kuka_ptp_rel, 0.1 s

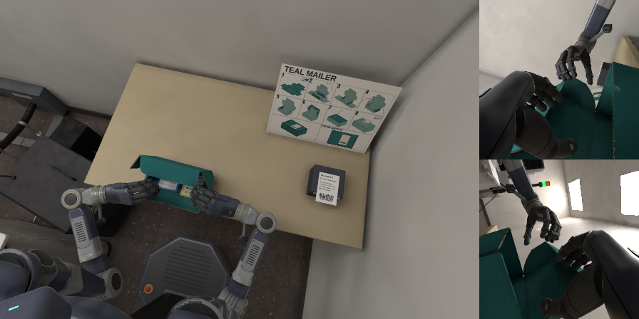R joints 78 14 -64 98 105 -92 -116, 403 -97 987, 51 74 -44, -43 66 62, 57, tips 15 11 124, 21 83 125, 4 83 125, -12 84 121, -27 86 109. L joints 67 -11 -38 113 85 -99 -116, 383 84 986, 66 -60 -45, 25 75 -61, 57, tips 15 -11 125, 21 -83 125, 4 -83 125, -12 -83 122, -27 -85 110. Torso joints 600. Base. Camera 263 -257 1883, 31 7 -95, 23 -97 0

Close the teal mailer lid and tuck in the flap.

R: PTP_REL {A1 -0.06, A2 0.04, A3 0.00, A4 -0.03, A5 0.01, A6 0.06, A7 -0.01}
R: GRIP(56.5)
L: PTP_REL {A1 -0.05, A2 0.26, A3 -0.17, A4 -0.21, A5 0.07, A6 0.27, A7 0.02}
L: GRIP(57.1)
